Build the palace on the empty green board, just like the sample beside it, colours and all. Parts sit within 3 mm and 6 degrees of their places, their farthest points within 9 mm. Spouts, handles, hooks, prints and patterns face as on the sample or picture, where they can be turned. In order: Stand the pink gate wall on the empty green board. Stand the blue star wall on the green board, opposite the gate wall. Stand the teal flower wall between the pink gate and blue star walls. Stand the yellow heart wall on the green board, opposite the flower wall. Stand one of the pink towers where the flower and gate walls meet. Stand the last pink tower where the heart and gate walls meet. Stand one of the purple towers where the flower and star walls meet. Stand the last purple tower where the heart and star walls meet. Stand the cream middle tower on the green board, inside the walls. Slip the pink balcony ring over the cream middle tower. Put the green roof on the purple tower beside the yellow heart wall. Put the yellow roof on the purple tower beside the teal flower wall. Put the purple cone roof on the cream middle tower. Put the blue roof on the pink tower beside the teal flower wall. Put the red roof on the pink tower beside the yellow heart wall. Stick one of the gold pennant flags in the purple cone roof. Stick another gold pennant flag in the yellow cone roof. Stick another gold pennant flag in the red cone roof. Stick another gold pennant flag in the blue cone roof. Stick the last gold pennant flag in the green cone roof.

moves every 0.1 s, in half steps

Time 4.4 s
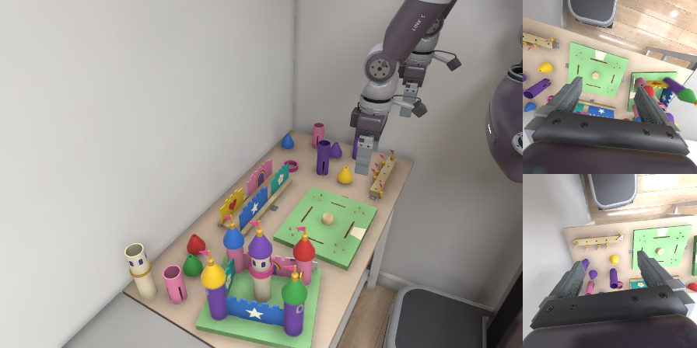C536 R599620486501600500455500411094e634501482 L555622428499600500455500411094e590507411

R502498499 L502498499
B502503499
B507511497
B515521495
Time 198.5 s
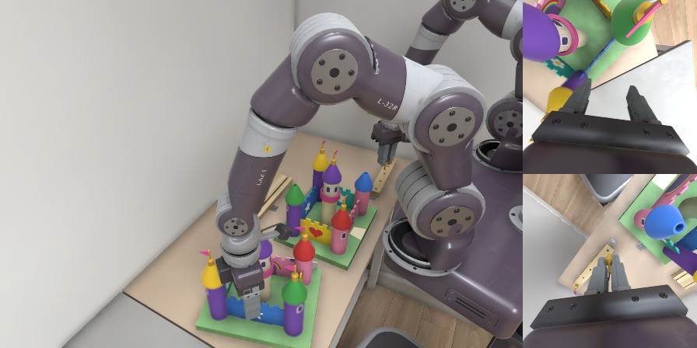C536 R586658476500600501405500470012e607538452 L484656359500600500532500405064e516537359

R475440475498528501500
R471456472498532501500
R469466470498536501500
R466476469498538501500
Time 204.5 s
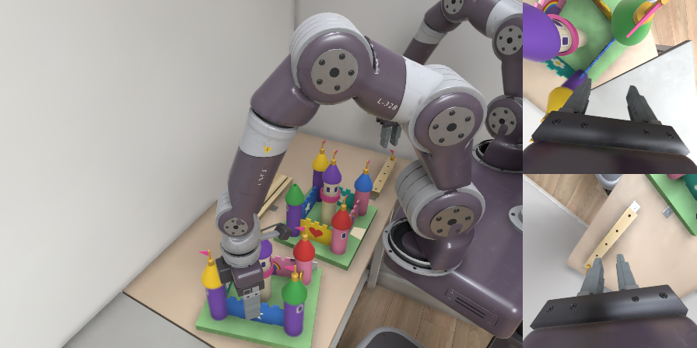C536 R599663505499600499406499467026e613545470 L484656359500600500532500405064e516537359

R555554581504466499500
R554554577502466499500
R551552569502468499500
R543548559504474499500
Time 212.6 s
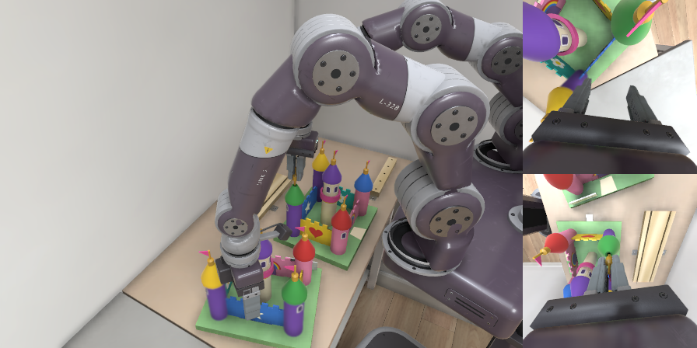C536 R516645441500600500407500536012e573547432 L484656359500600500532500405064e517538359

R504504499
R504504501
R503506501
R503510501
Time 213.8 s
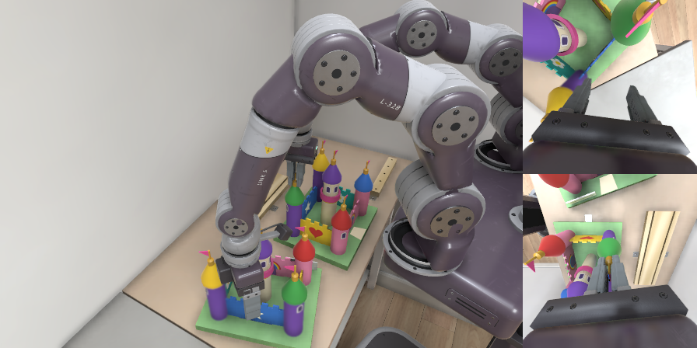C536 R516649440500600500407500536012e571549432 L484656359500600500532500405064e517538359

hold
hold
hold
hold
R504500501500500500514
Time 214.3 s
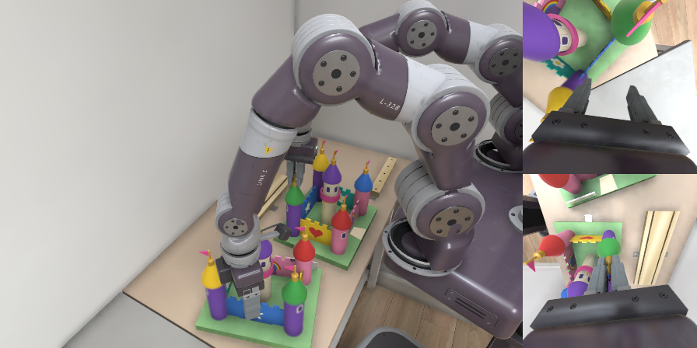C536 R516649440500600500407500536014e572549432 L484656359500600500532500405064e517538359

hold
hold
hold
R502496499
R502494499500500500474
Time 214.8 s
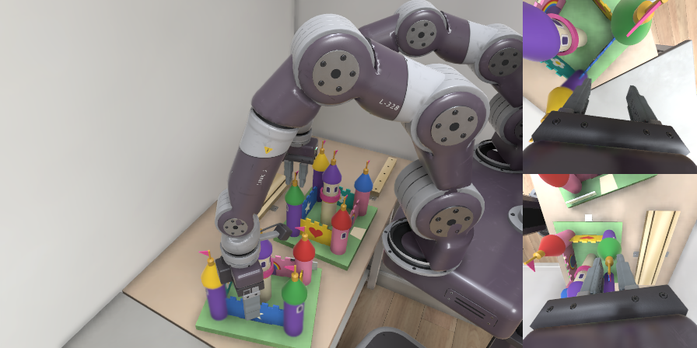C536 R516649441500600500407500536026e572549432 L484656359500600500532500405064e517538359

hold
hold
hold
R503498501500502500500
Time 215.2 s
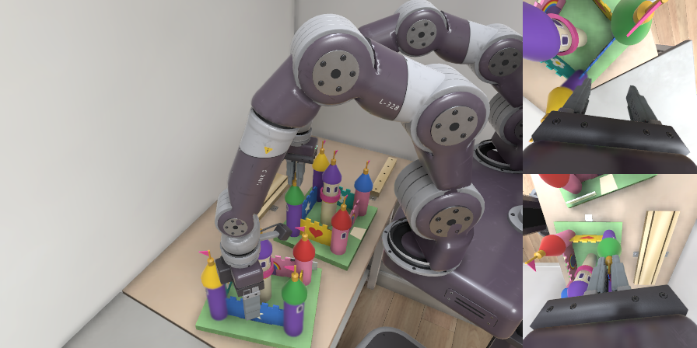C536 R516649440500600500407500536012e572549432 L484656359500600500532500405064e517538359

R504498501500512500500
R504498499500522500500
R504498499501518502500
hold
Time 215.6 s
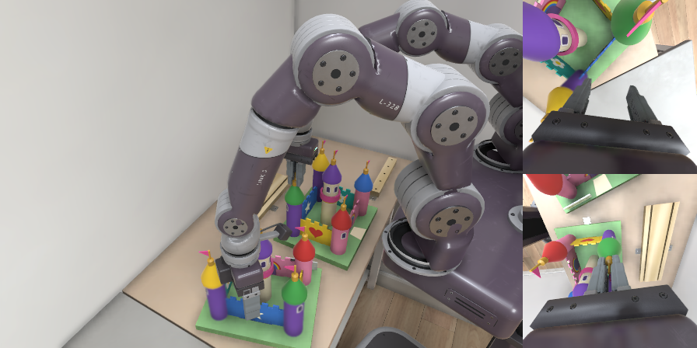C536 R516649440500600500411500546012e572549432 L484656359500600500532500405064e517538359

hold
hold
R502496499500500500514
hold
hold
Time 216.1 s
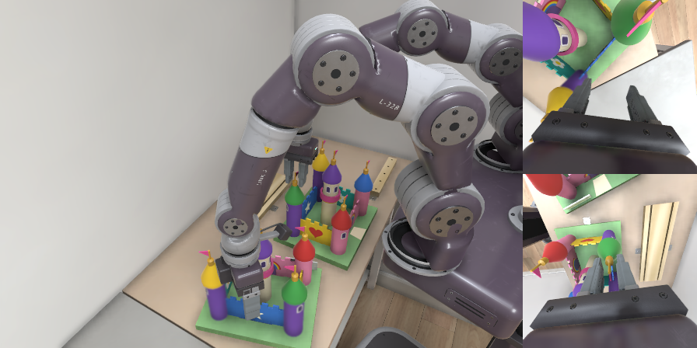C536 R516648440500600501411500547026e572549432 L484656359500600500532500405064e517538359

hold
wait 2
R504476501
R504454501
R506446504
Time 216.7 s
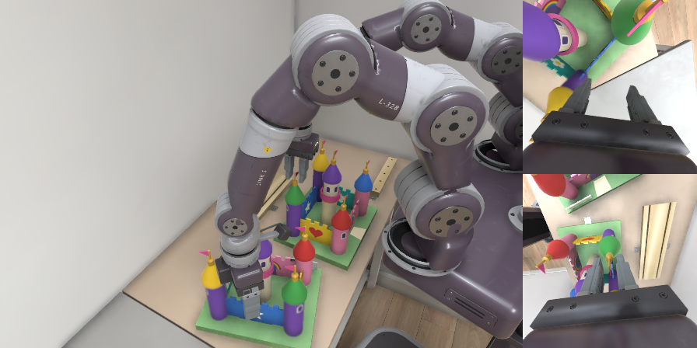C536 R516644440500600501411500546026e574546432 L484656359500600500532500405064e517538359

R510450511
R523460537
R540472562
R558482577
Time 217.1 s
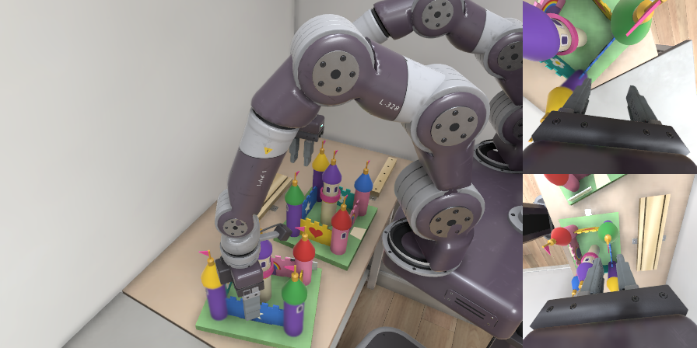C536 R521635448499600500411499546026e579540435 L484656359500600500532500405064e517538359

R568490582
R574494581
R579498577
R585500570
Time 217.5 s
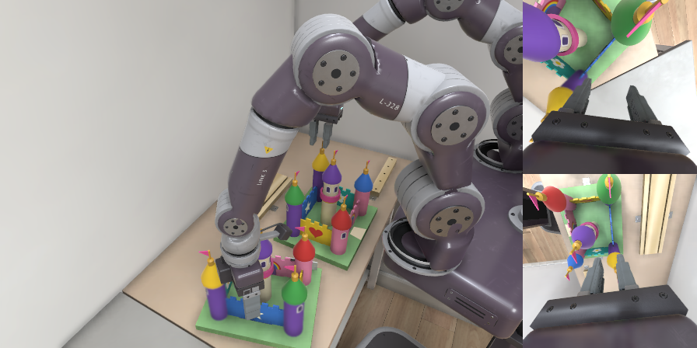C536 R536634465499600500411499546026e589535442 L484656359500600500532500405064e517538359

R590502567
R596502558
R600502551
R604504545501500497500
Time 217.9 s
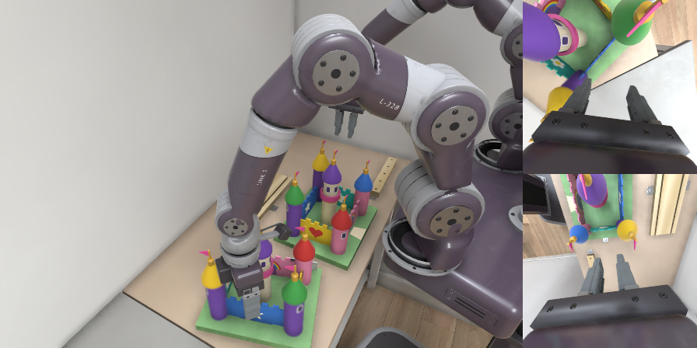C536 R556634478499600500412499547026e600531447 L484656359500600500532500405064e517538359

R606506538
R598508528
R587510519
R565514512
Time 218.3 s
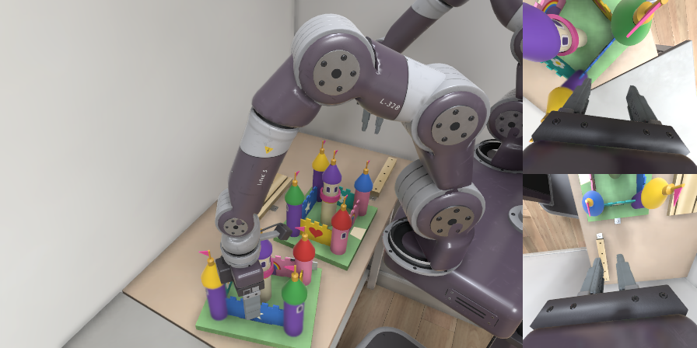C536 R577636484499600500412499547026e610528448 L484656359500600500532500405064e517538359

R542514507
R520510504
hold
hold
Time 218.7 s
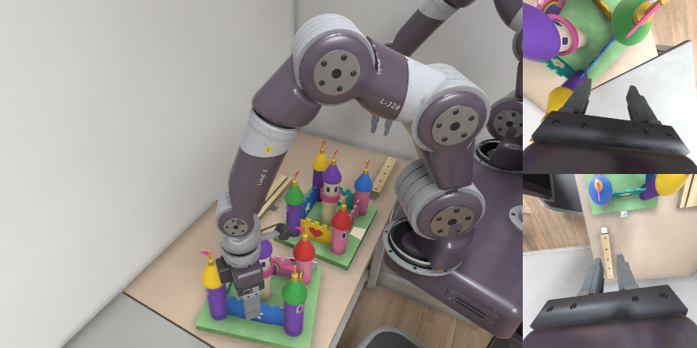C536 R582638485500600500411500546026e611528449 L484656359500600500532500405064e517538359

hold
hold
hold
R502498499
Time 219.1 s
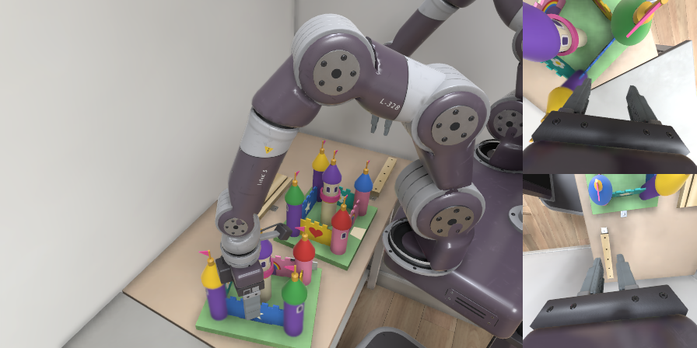C536 R582638485500600500411500547026e611528449 L484656359500600500532500405064e517538359

hold
hold
hold
hold
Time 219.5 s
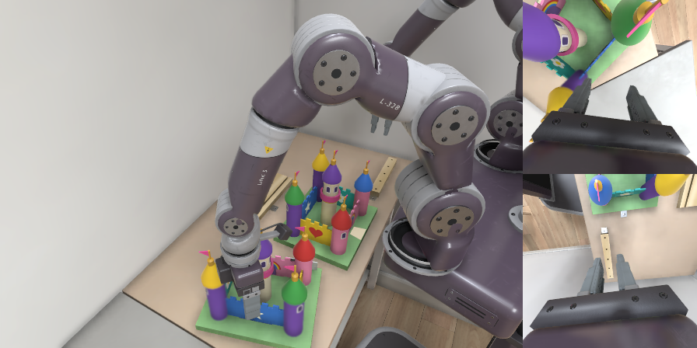C536 R582638485500600500411500547026e611528449 L484656359500600500532500405064e517538359

done
